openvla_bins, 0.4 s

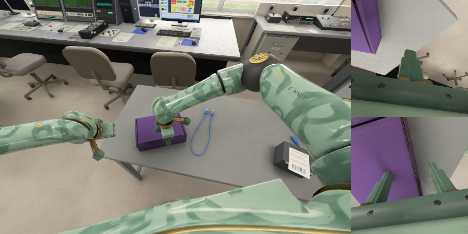R -41 90 600, -1 56 83, 22 81 -55, 68. L -290 76 540, -9 22 97, -98 16 -13, 0. Base. Head -11 53. Camera 627, 0 -60 -80

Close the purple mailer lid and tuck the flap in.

128 131 133 128 128 128 158 128 128 128 128 128 127 0 128 128 128 128 128
